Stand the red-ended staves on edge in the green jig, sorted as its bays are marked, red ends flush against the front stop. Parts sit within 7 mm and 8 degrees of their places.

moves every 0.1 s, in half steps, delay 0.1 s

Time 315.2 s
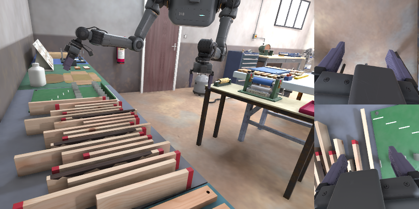C520 R370552519458588479455500589094e461515588 L562562501500600500400500507094e604521580

R502532501e500532500 L500532500e500532500
R500544500e500540500 L500542500e500540500
R500552500e503542499 L500552500e502542501
R500548500e503542499 L500550500e501542503
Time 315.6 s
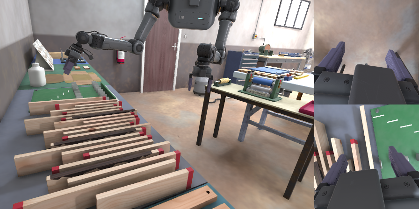C520 R370559519458588479455500589094e462521588 L562569501500600500400500507094e604527580

R500542500e500542500 L500542500e499542502
R500540500e499542502 L500538500e500542500
R500540500e500540500 L500538500e500542500
R500540500e500540500 L500540500e500540500
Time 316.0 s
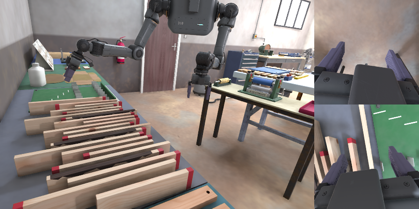C520 R370569518458588479455500589094e462530587 L562579501500600500400500507094e604536580

R500538500e500540500 L500540500e500540500
R500540500e500540500 L500540500e500540500
R500542500e500540500 L500540500e500540500
R500542500e500540500 L500540500e500540500
